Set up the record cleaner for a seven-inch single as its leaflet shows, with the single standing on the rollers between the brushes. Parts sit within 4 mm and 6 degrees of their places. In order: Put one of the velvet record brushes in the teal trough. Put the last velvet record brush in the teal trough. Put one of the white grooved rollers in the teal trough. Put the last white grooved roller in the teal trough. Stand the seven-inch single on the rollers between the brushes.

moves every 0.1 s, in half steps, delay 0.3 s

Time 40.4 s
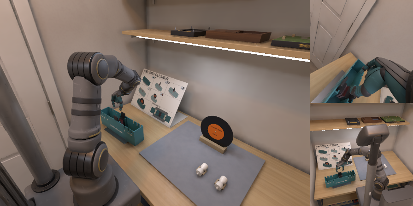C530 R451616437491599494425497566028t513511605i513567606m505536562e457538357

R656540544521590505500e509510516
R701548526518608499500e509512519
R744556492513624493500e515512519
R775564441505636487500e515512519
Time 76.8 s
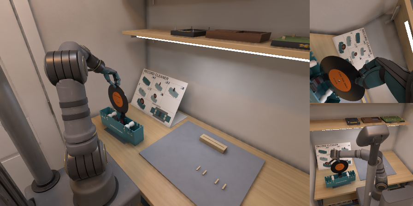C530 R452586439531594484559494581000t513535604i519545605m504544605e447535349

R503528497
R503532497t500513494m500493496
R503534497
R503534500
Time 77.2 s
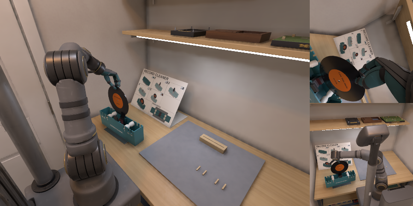C530 R452589439531594485558494581000t513535604i519545605m504544605e447535348

R503532500
R503530500
R501530499
R503534497
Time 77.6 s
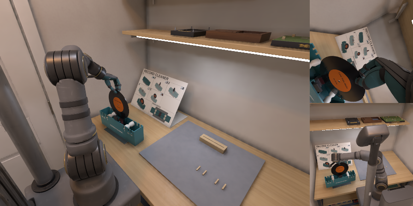C530 R452595439531594485558494581000t512534603i519545605m504544605e447535349

R501536499e490504507
R503536500
R503532500
R503528500
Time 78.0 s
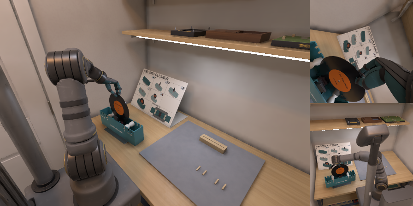C530 R452600439531594485558494581000t512534603i519545605m504544605e446536350

R504524499
R501518499
R501510499
R501504499
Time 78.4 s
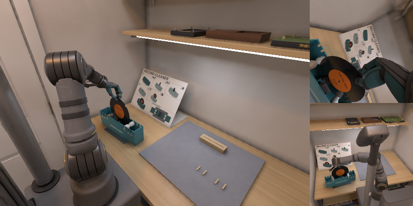C530 R452606439531594485558494581000t512534603i519545605m504544605e445537351

hold
hold
hold
Rt500507498i500497499m500496498
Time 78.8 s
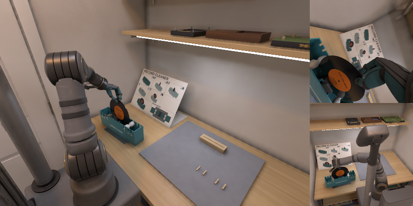C530 R452608439531594485558494581000t512534603i519545605m504544605e445537352

R503496500t499500500i500499500m500499500
R503494500t500499500i500501500m500501500
R504490499t500499500i500502500m500502500
R503480497t500499500i500503500m500502500
R503466497t500498500i500503500m500503500
R502448493t500491500i500509500m500510500
R503434486t500485500i500514500m500515500
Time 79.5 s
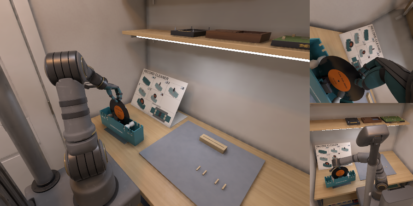C530 R452607439531594485558494581001t512532604i519546605m504546605e445537352

R504434463i501513500m501514500
R503440442t501491500
R502454435
R502466441
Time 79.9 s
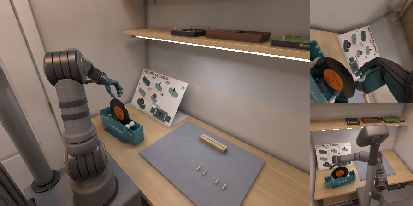C530 R452598438531594485558494581023t512522604i519558605m504557605e446536349

R503480462
hold
hold
hold
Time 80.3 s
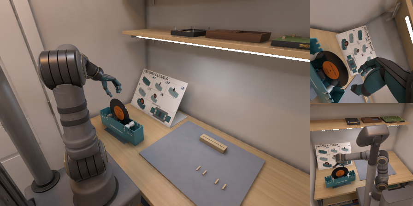C530 R452591428531594485558494581035t513516604i520563605m505563605e450533339

hold
hold
hold
hold
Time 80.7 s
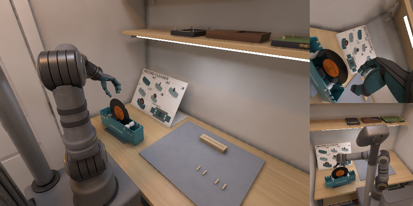C530 R452590426531594485558494581035t513516604i520563605m505563605e451533337

hold
hold
hold
hold
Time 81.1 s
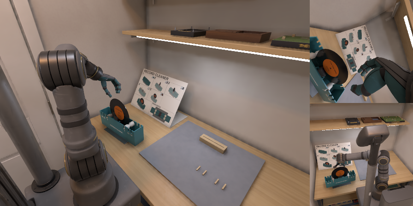C530 R452590426531594485558494581035t513516604i520563605m505563605e451533338

done
